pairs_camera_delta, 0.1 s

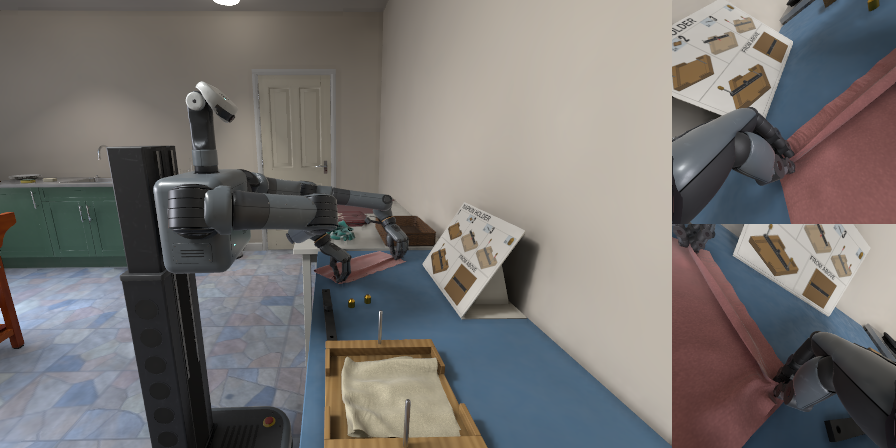R 18 194 1193, 2 97 24, 92 8 -38, 0, tips 16 38 123, 24 51 125, 6 52 125, -13 48 121. L 259 138 1401, 3 97 24, -60 -18 78, 0, tips 17 -38 124, 24 -54 125, 6 -52 125, -13 -48 121. Base. Camera 502, 0 -97 -25

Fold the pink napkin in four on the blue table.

R: position x=+0 y=+4 z=+1 rotation rx=+0.1 ry=-0.1 rz=+0.2 grip=+4 thumb thumb_x=+0 thumb_y=-11 thumb_z=+1 index index_x=+2 index_y=+18 index_z=+2 middle middle_x=+0 middle_y=+15 middle_z=+0 ring ring_x=-2 ring_y=+21 ring_z=+2 | L: position x=+1 y=+6 z=+1 rotation rx=+0.0 ry=-0.1 rz=+0.5 grip=+3 thumb thumb_x=+0 thumb_y=+10 thumb_z=+0 index index_x=+2 index_y=-16 index_z=+1 middle middle_x=+0 middle_y=-15 middle_z=+0 ring ring_x=-2 ring_y=-24 ring_z=+2 | base forward=+0 left=+0 turn_left=+0.0
